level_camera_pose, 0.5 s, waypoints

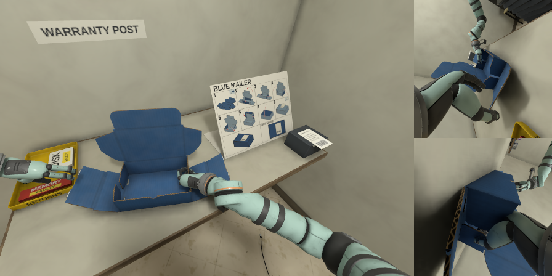R -54 473 386, -15 44 89, -99 -7 -14, 0, tips 13 32 104, 20 41 105, 3 44 105. L -402 403 295, 8 90 42, -98 15 -14, 55, tips 13 -6 104, 17 -73 106, 3 -73 105. Base. Head -10 30. Camera 520, 2 64 77, 100 -3 0
R487618347485544589401493486000t500500500i500500500m500500500 L400601324508590542402515486055t500500500i500500500m500500500 B500500500 E500500

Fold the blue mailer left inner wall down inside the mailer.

R487620348485542589401494486000t508518492i496488494m500497498 L391605322517588544403522494055
